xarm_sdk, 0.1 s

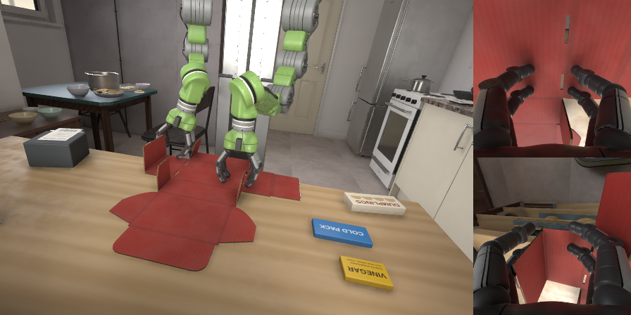R 405 -159 782, 1 -30 -95, 0 95 -30, 46, tips 18 -31 147, 18 31 147, -18 31 147, -18 -34 147. L 503 89 768, 1 0 -100, 1 100 0, 50, tips 18 33 147, 18 -33 146, -18 -36 147, -18 33 147. Base. Camera 1121 181 1103, -91 -15 -40, -20 98 9
right.set_servo_cartesian([404.8, -158.6, 781.7, -162.5, 0.3, 180.0])
right.set_gripper_position(308)
right.move_thumb(18.4, -30.9, 146.6)
right.move_index(18.4, 30.9, 146.7)
right.move_middle(-18.4, 31.0, 146.6)
right.move_ring(-18.4, -34.4, 146.8)
left.set_servo_cartesian([503.5, 88.8, 767.7, -179.9, 0.5, 179.6])
left.set_gripper_position(337)
left.move_thumb(18.4, 33.4, 146.6)
left.move_index(18.4, -32.6, 146.5)
left.move_middle(-18.4, -36.2, 146.8)
left.move_ring(-18.4, 32.9, 146.6)
base.move(0.0, 0.0, 0.0)

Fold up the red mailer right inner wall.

right.set_servo_cartesian([405.1, -152.8, 780.3, -160.4, 0.1, 180.2])
right.set_gripper_position(310)
right.move_thumb(18.3, -30.5, 146.1)
right.move_middle(-18.4, 30.9, 146.5)
right.move_ring(-18.4, -28.0, 146.4)
left.set_servo_cartesian([500.4, 89.5, 757.2, -180.3, 0.0, 179.7])
left.set_gripper_position(390)
left.move_thumb(18.4, 33.1, 147.0)
left.move_index(18.4, -39.7, 149.4)
left.move_middle(-18.4, -34.7, 147.3)
left.move_ring(-18.4, 35.5, 147.7)
base.move(0.1, 0.0, 0.0)
